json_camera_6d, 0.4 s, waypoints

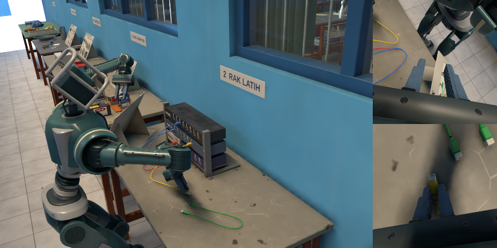R -7 299 1615, 46 89 6, -61 36 -70, 12. L -344 -139 1844, -12 96 -25, -96 -5 26, 34. Base. Camera 1742, -7 -91 -41
{"right": {"position": [-0.007, 0.299, 1.615], "rotation": [0.641, -0.288, -0.712, -0.614, 0.365, -0.700], "gripper": 0.012}, "left": {"position": [-0.344, -0.139, 1.844], "rotation": [-0.234, -0.271, -0.934, -0.965, -0.053, 0.257], "gripper": 0.034}, "base": [0.000, 0.000, 0.000]}

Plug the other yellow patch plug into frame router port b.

{"right": {"position": [-0.023, 0.228, 1.655], "rotation": [0.802, -0.449, -0.395, -0.201, 0.420, -0.885], "gripper": 0.006}, "left": {"position": [-0.344, -0.139, 1.844], "rotation": [-0.234, -0.271, -0.934, -0.965, -0.053, 0.257], "gripper": 0.034}, "base": [0.000, 0.000, 0.000]}
